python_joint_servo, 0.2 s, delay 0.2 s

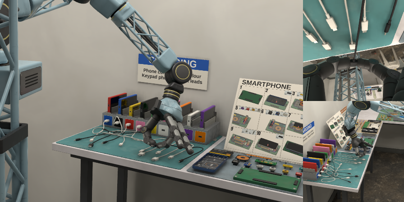R joints 12 71 -44 92 -144 -64 -123, 466 -415 50, -45 21 -87, -57 -82 10, 10, tips 0 -17 158, 30 125 157, 0 16 160, -30 125 156. Torso joints 645. Camera -938 -542 495, 97 10 -20, 12 -99 5
arm.servo_j([0.215, 1.235, -0.759, 1.603, -2.511, -1.125, -2.138])
arm.gripper.move(0.010)
arm.move_thumb(0.000, -0.017, 0.158)
arm.move_index(0.030, 0.125, 0.157)
arm.move_middle(0.000, 0.016, 0.160)
arm.move_ring(-0.030, 0.125, 0.156)
torso.move(0.645)

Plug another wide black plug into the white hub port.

arm.servo_j([0.211, 1.230, -0.763, 1.593, -2.512, -1.143, -2.124])
arm.gripper.move(0.000)
arm.move_thumb(0.000, -0.008, 0.153)
arm.move_index(0.030, 0.126, 0.155)
arm.move_middle(0.000, 0.000, 0.152)
arm.move_ring(-0.030, 0.126, 0.155)
